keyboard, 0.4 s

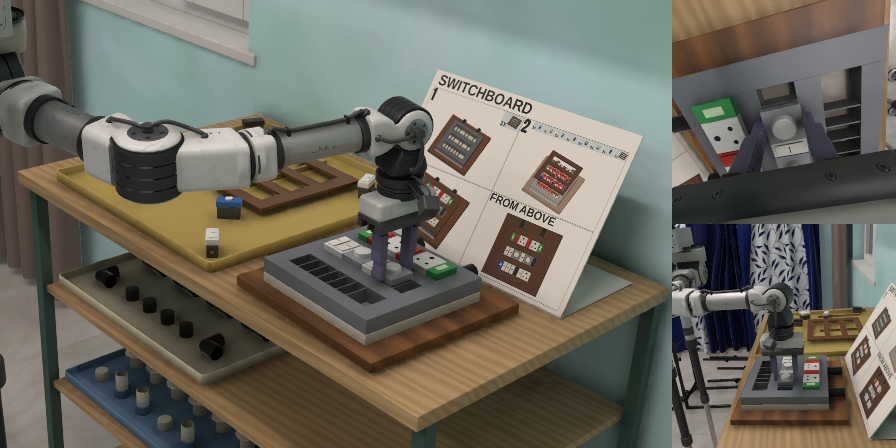R 118 736 1485, 0 100 1, -77 0 -64, 43. Base. Camera 818, 2 41 91, 100 -5 0

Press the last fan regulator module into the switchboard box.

> a1 r7 s1 x10
